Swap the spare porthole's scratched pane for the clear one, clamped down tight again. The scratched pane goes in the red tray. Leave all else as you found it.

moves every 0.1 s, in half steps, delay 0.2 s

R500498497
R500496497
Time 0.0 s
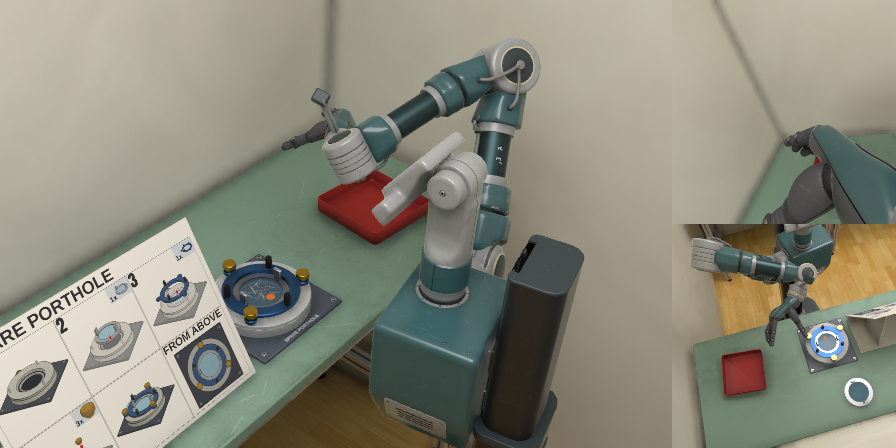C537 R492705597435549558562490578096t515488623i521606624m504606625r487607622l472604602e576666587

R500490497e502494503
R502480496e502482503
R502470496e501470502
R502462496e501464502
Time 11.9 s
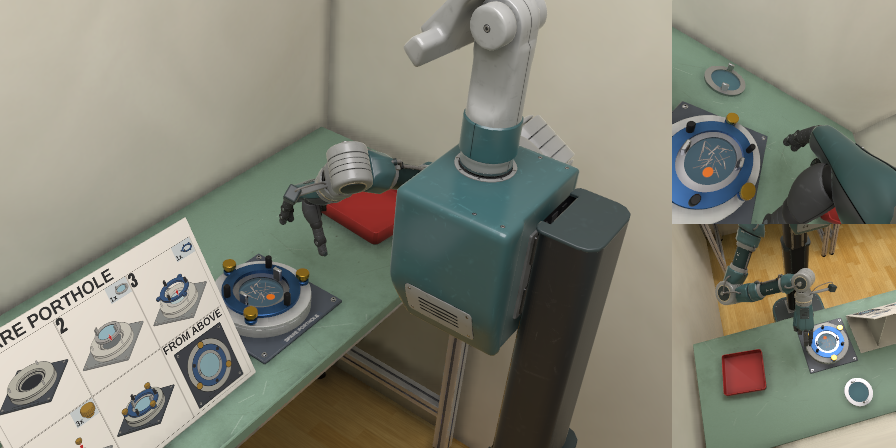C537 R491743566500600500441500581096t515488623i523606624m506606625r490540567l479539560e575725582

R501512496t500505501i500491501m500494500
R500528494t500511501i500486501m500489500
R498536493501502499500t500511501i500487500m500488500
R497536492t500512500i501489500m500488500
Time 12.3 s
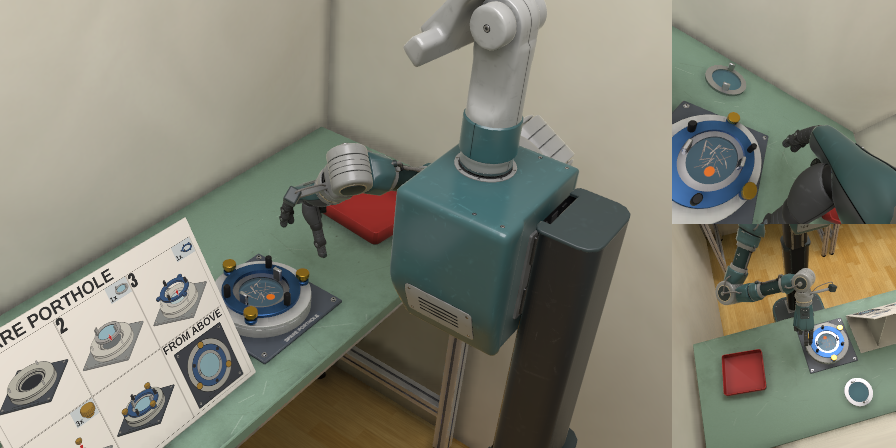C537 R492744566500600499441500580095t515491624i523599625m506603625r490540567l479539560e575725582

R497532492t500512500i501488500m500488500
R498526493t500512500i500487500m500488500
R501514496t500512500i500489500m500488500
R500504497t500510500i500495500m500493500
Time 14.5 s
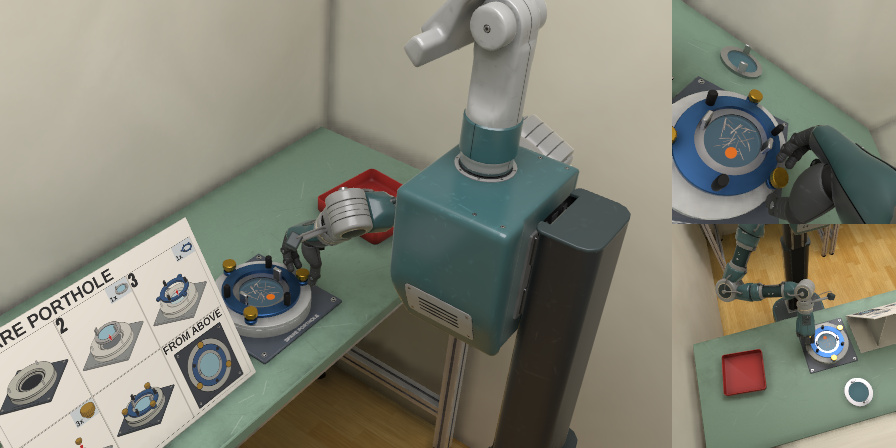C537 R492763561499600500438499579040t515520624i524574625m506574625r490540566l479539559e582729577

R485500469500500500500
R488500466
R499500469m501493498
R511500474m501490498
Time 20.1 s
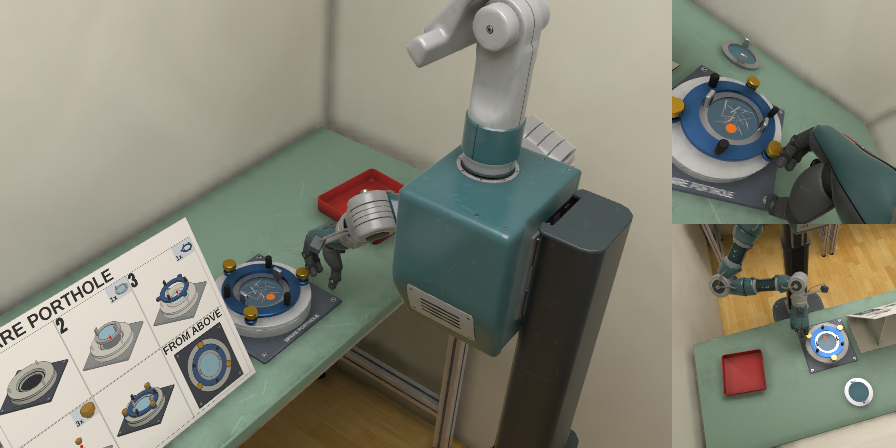C537 R501762561500600500438500579036t515519624i522567624m506573625r490540566l479539559e589727578

R470500491
R471500486i502503500
R476502499i501497500
R479504513i500494500e487494507
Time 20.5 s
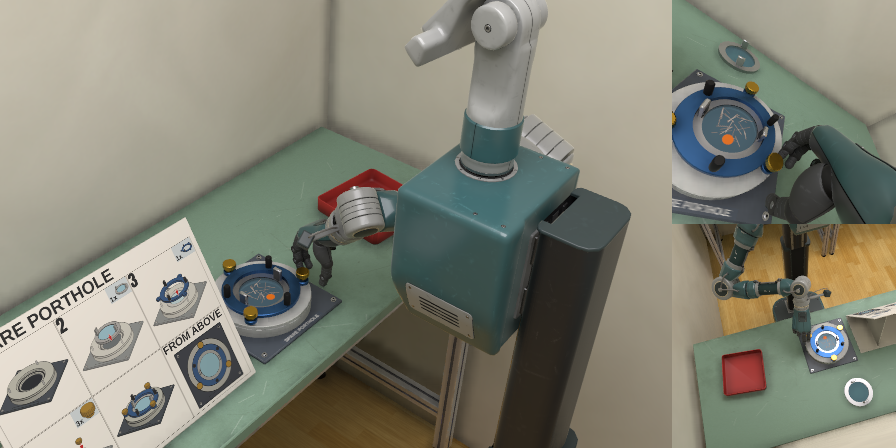C537 R495762561500600500438500579044t515519624i524582626m506574626r490540566l479539559e583729577

R488504513i499493500
hold
hold
R501498499
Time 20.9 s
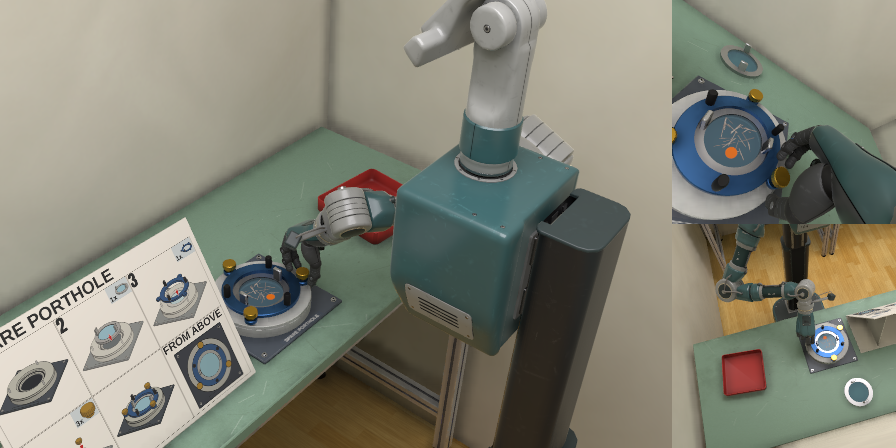C537 R491763563500600500438500579041t515519624i524575626m506574626r490540566l479539559e581729578

R503498497
R510496487
R515492476
R504494470
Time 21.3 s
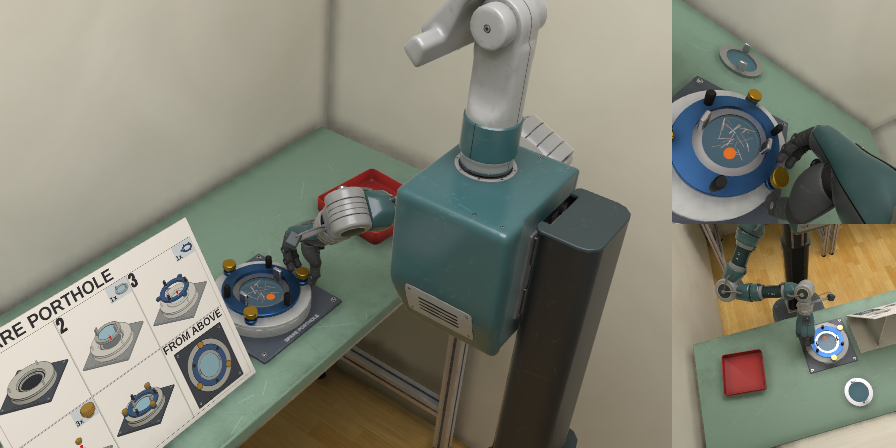C537 R492763563500600500438500579040t515519624i523574626m506574626r490540566l479539559e582729578

R489496471
R485500469
R489500468i500498499m500495499
R498500470m500492498
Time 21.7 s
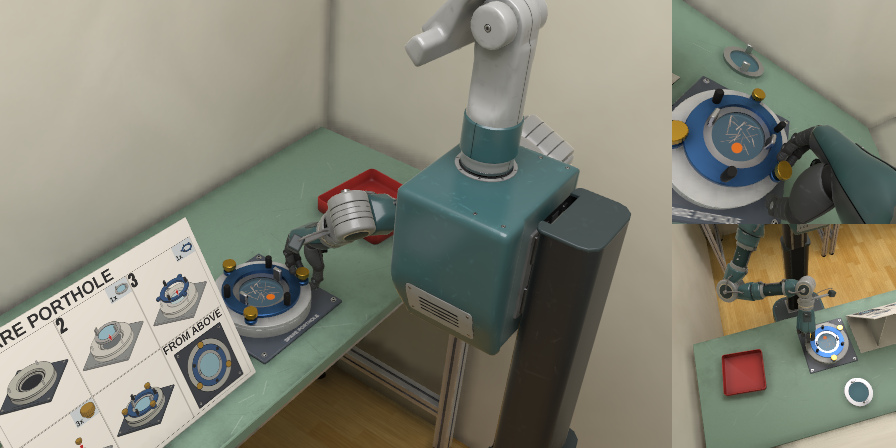C537 R492762559500600500439500579043t515519624i523575626m506580627r490540566l479539559e579731576

R508500474m500489498
R521500481i500501500m500487497
R529502490m499486497
R535502501m498485496
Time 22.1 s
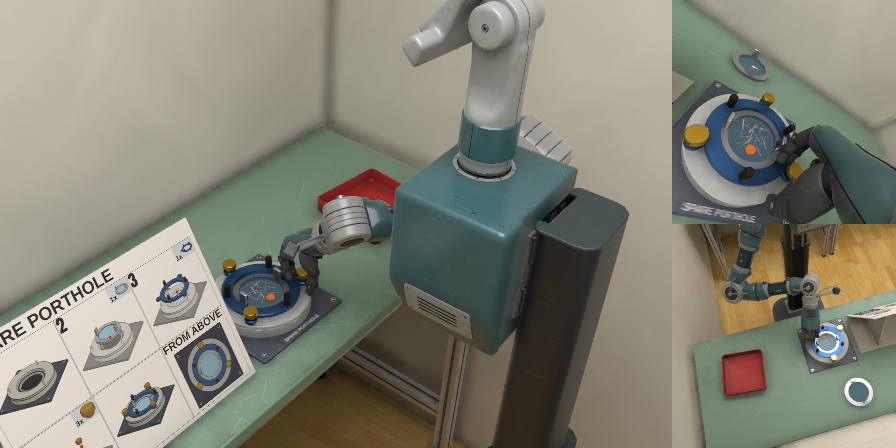C537 R491762554499600500438499579044t515519624i523574625m507582627r490540566l479539559e578732574

R538502512m496487496
R536502523m496493498e531480516
R526504525m498501501
R518502528m500505502
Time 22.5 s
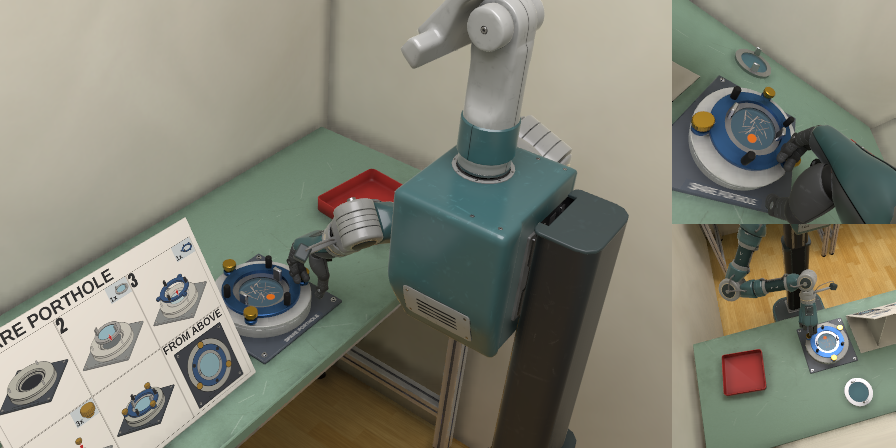C537 R497761554499600500438500578036t515519624i524574625m506566622r490540566l479539559e585730576

R511502529i500507502m501507503
R501502528501502499500i500509502m501507502
R493502524i500512502
R492496514i501513502
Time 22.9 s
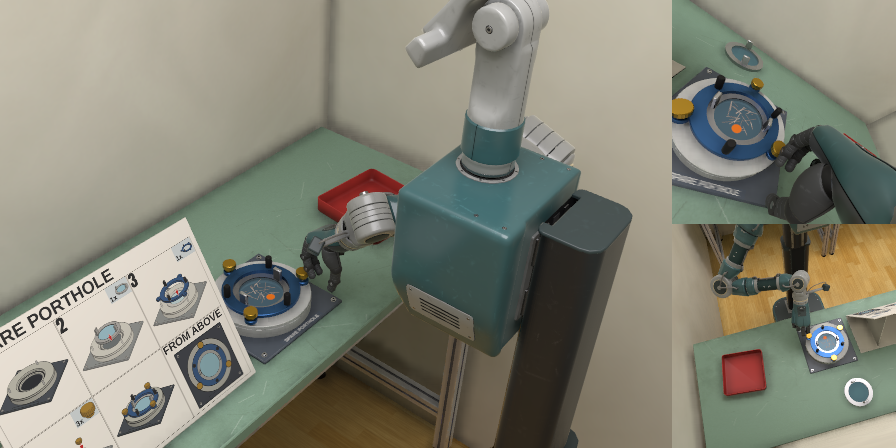C537 R501761558499600500438500578034t515519624i523567624m506570624r490540566l479539559e589728578

R496488507i502512501
R500482500
R498482496
R484490499i500496500
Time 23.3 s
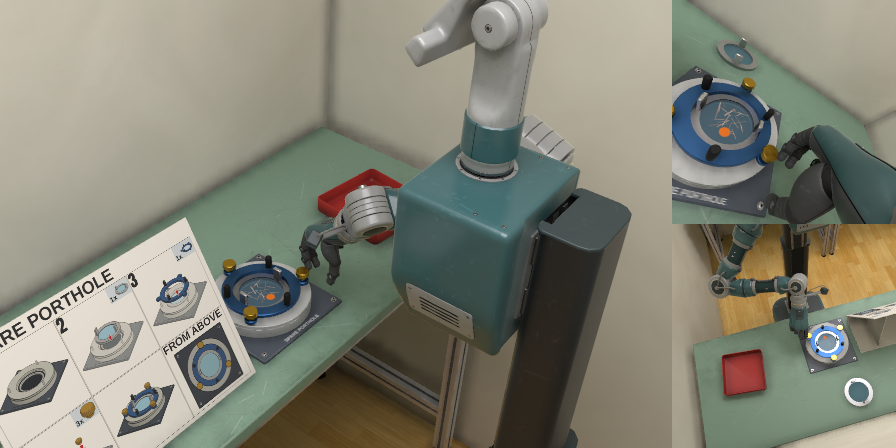C537 R500760562500600500438500579043t515519624i524580626m506574625r490540566l479539559e589726579

R468498502i500494500
R458502504
R462506502
R476516502
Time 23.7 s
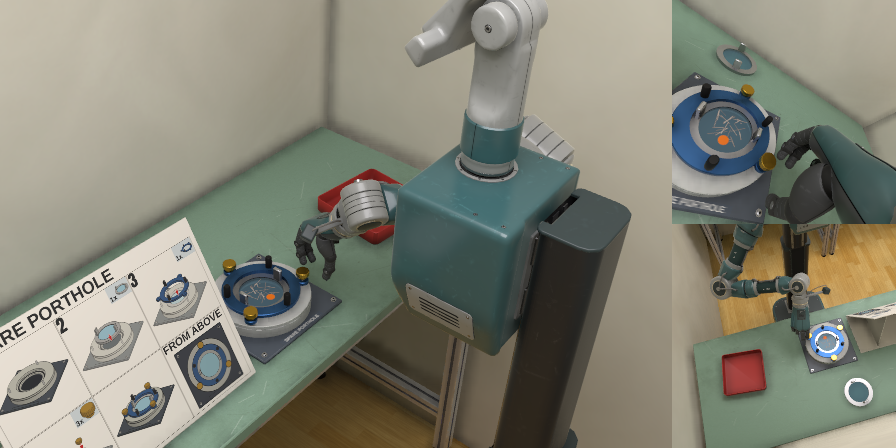C537 R496759562500600500438500579041t515519624i524576626m506574625r490540566l479539559e583728579

R493526499
R501520499
R503508497
hold
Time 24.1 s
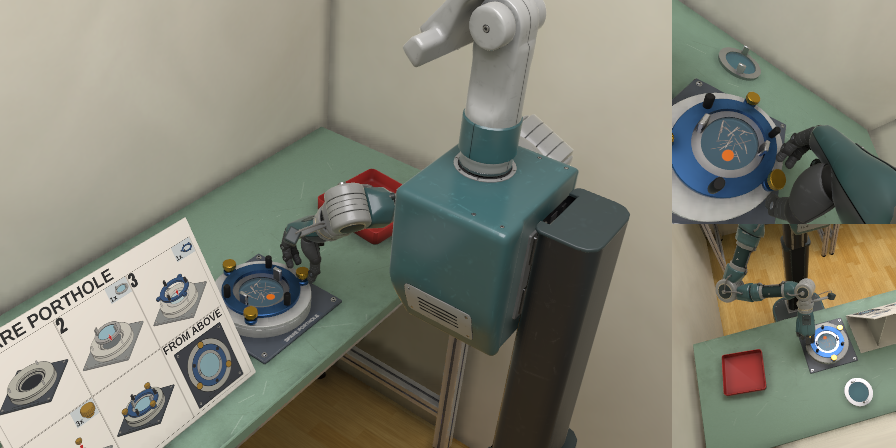C537 R491762563500600500438500579041t515519624i524575626m506574625r490540566l479539559e581729578

hold
R497498497
R497496497
hold
hold
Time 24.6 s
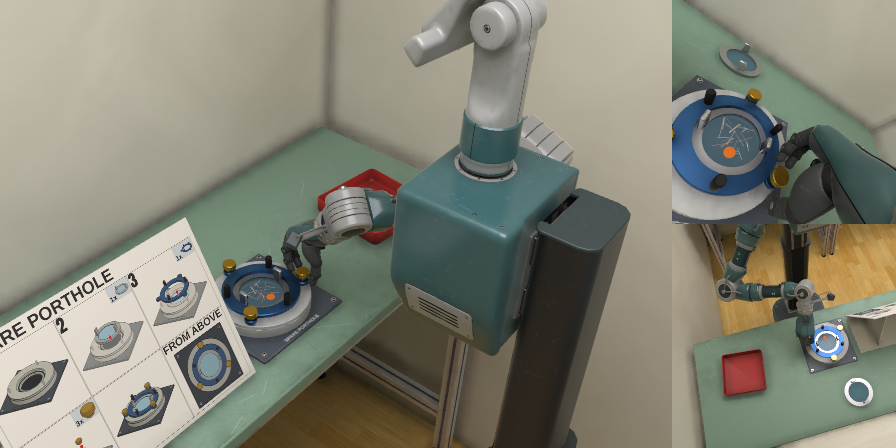C537 R491763563500600500438500579041t515519624i524575626m506574625r490540566l479539559e581729577

hold
Rt500505500i500493499m500495500
hold
Ri499494500m500495500
Rt500504500i499495500m500495500
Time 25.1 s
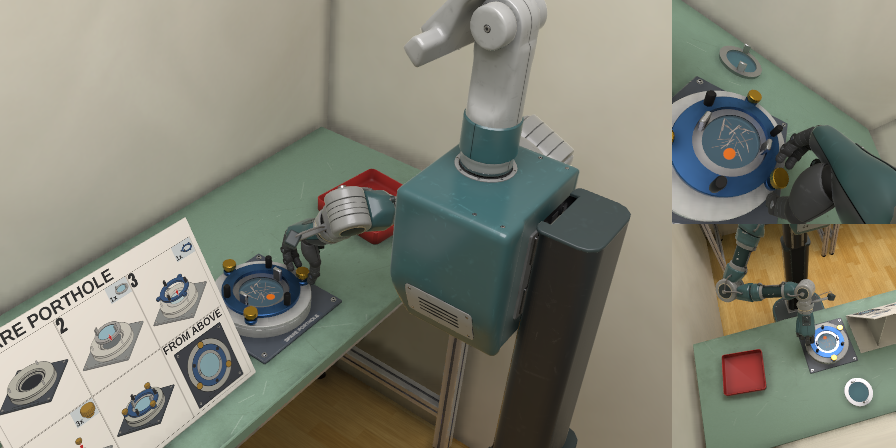C537 R491762563500600500438500579035t515522624i524571625m506572625r490540566l479539559e581729577

Rt500504500i500495500m500495500
Rt500504500i500495500m500495500
Rt500505500i500495500m500495500
Rt499500500i500499500m500495500
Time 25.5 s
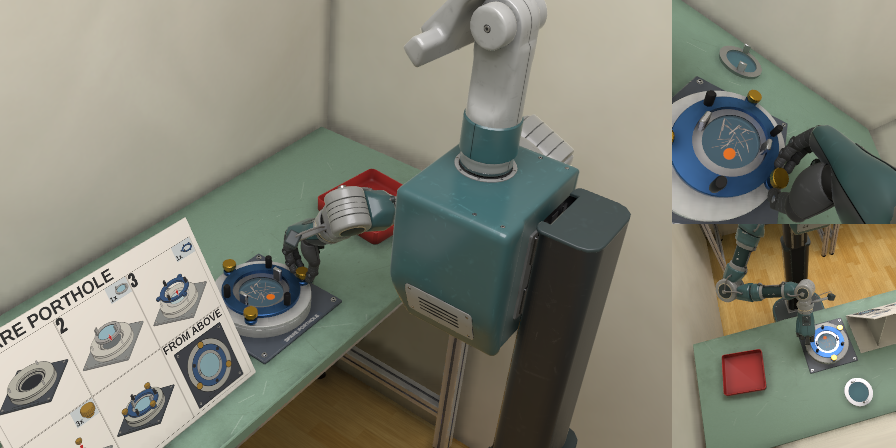C537 R491762563500600500438500579023t515526625i524564626m506565625r490540566l479539559e581729577

Rm500495500
Rt500507498i499496499m500498499
Rt501512497i499493498m500497498r500500498l500501498
Rt501513497r500500497l501500497
R501500496500484500500m500496498r500500497l501500497e513482515
R500498497500454500500r500500497l501500498
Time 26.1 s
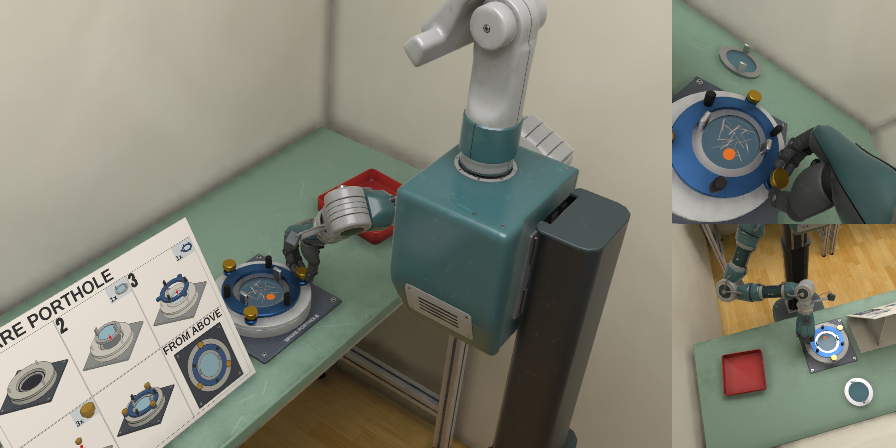C537 R491762563500600501438500579020t515528624i524563626m506562625r490540565l479539559e581729577

R500498497500424500500r500500497l500500498
R500498497500402500500r500500497l500500498
R498498496500392500500t501512497i499493498m500495498r500500497l500500498
R500498494499392499500t501513497i499492498m500494498r500501497l500501498
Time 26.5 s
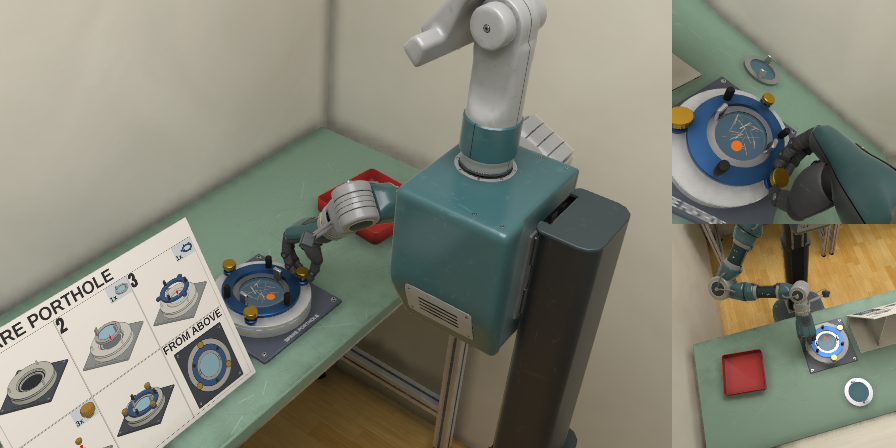C537 R491763563500600501414500551019t515529624i524563626m506562625r490540561l479539555e590718586

R500498494499398499500t502515496i498491497m499493497l500501498e504418545
R500498497500404500500
R500496497499410501500r499501499l500501499
R500496497499410501500t501514496
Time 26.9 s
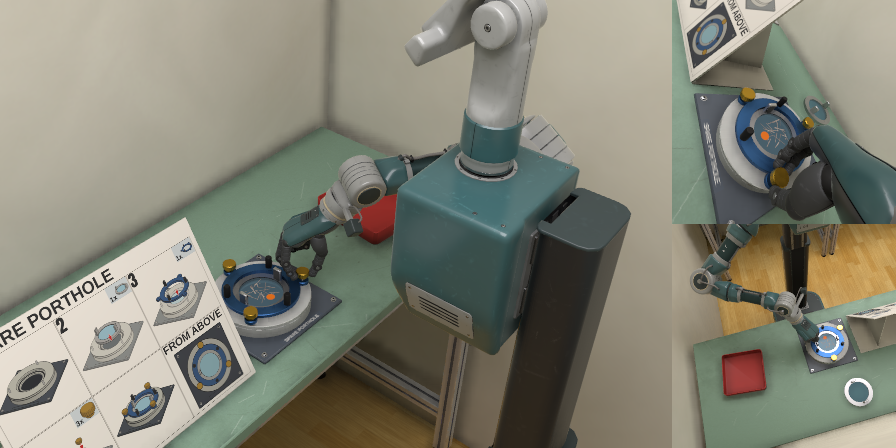C537 R491763563501600501401501488019t515529624i524563626m506562625r491540558l479540552e592706593

R500496497499408499500
R500496497500404500500t500514496r500502499l500501499
R500498497500396500500
R498498496500388500500
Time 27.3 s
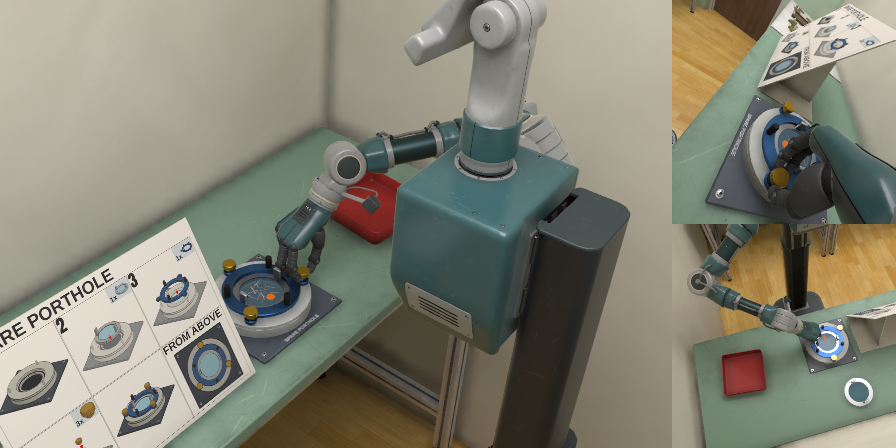C537 R491762563500600501434501425018t516529624i523563625m505561625r490541557l478541551e582701597

R498498496500386497500
R501498496500390497500
R501498496501404499500e411488492
R501496496501426499500
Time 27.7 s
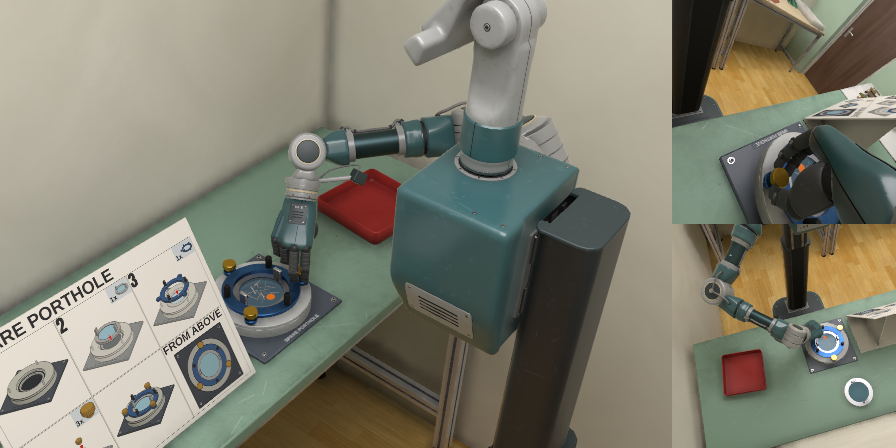C537 R491762563500600500505500400018t515529624i523563625m505561625r490543556l478542551e563703595

R500490497501460499500
R501490499t500513497i499492498m501495498
R501492499503498500500t500510498i499493499m501497499
Rt500510497i499493498
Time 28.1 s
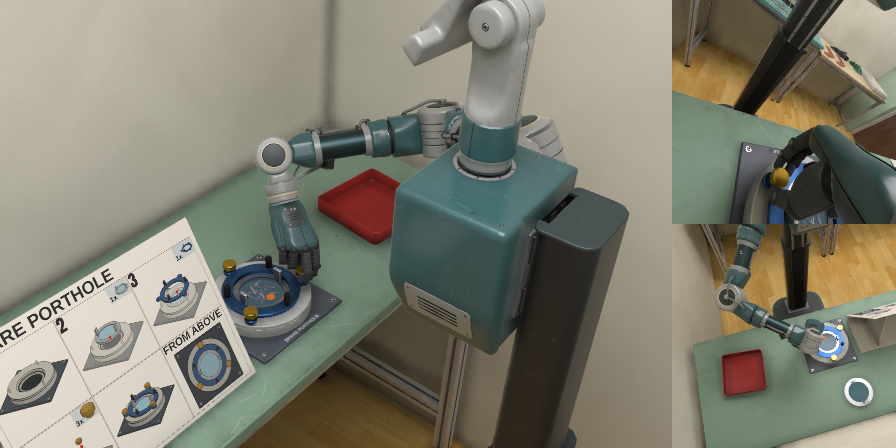C537 R491761563500600499546500411018t515529624i523563625m505561625r490543556l478542551e555701594

R500500497501500499500
Rm500496498
hold
R500490497500506500500
